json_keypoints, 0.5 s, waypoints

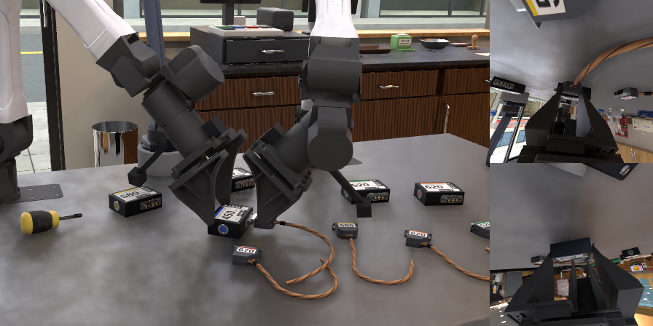R 282 1 26, 43 51 -74, -77 64 0, 70. L 326 69 23, -42 -51 -75, 77 -64 0, 30. Camera 1070 -301 385, -87 38 -32, 39 92 3
{"right": {"points": [230.2, -60.0, 115.8, 316.0, -27.3, 26.4, 247.1, 30.3, 26.4]}, "left": {"points": [376.9, 130.1, 113.5, 345.5, 53.4, 23.2, 307.1, 85.4, 23.2]}}

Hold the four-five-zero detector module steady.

{"right": {"points": [230.2, -59.8, 115.9, 314.0, -25.5, 26.5, 248.9, 28.9, 26.5]}, "left": {"points": [376.4, 130.8, 111.0, 342.2, 56.7, 20.2, 307.7, 85.6, 20.7]}}
